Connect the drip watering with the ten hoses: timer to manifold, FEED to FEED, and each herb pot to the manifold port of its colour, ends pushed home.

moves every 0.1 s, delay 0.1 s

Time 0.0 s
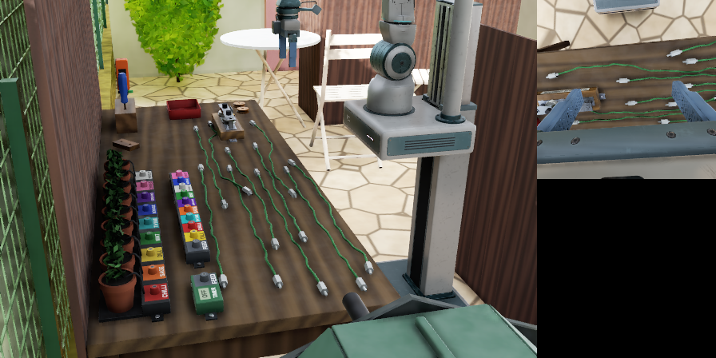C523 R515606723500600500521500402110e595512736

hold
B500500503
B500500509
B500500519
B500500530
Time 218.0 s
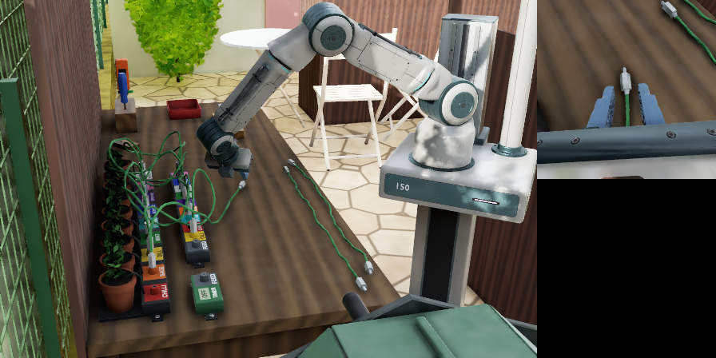C523 R481664640518571568596500473029e533560598

R503520516
R502516510
R501512505500499500500
hold
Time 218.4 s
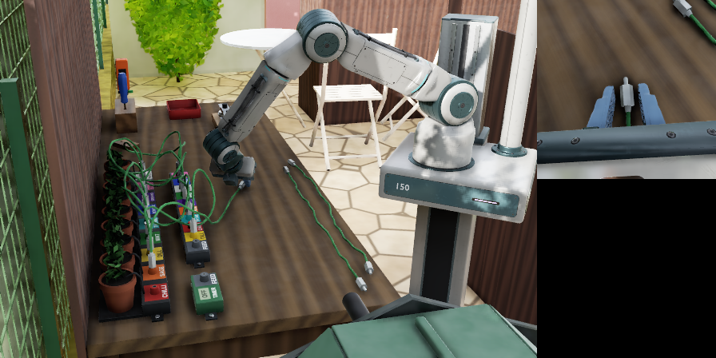C523 R482672646517571568597500475029e530564599

hold
R500500499500500501471
hold
R500500500500500500500
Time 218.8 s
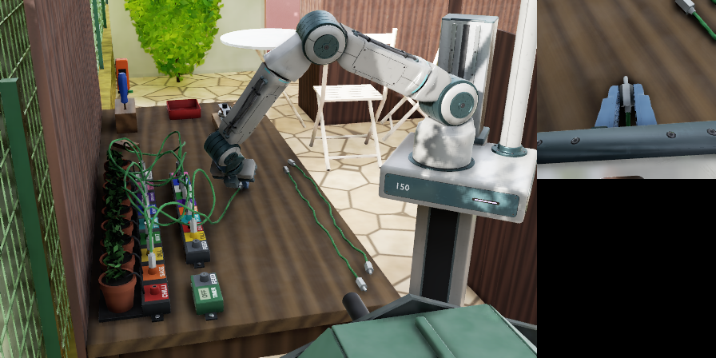C523 R482673646517571569597501476015e530565599

hold
hold
hold
R500488499499501500500
R500477498497502500500
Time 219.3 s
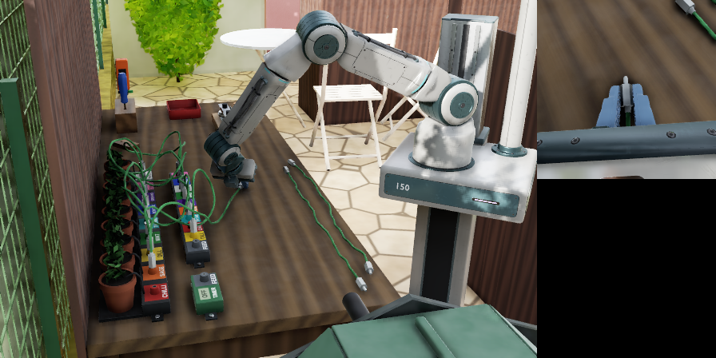C523 R482673646517571568597501476015e530565599

R501470496492505502500
R501469494488509504500
R500468491484513506500
R499470487481514507500
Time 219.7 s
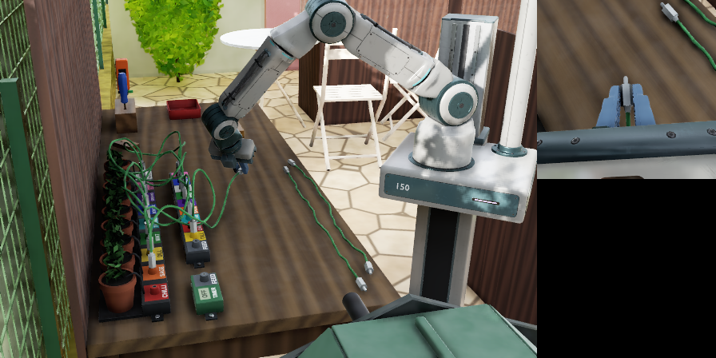C523 R482660644519580557594501466015e534555605

R498471483481515508500
R497473479481515509500
R496476473482515510500
R495480469482514511500
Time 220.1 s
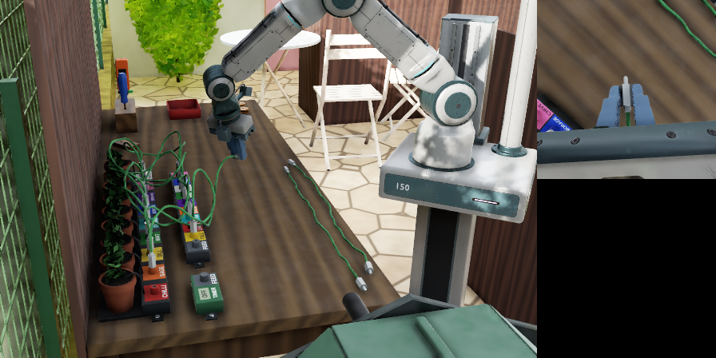C523 R481648636517595528584501446015e542543616

R494486466483514513500
R492490464484515514500
R491494463484515514500
R489497463485514515500
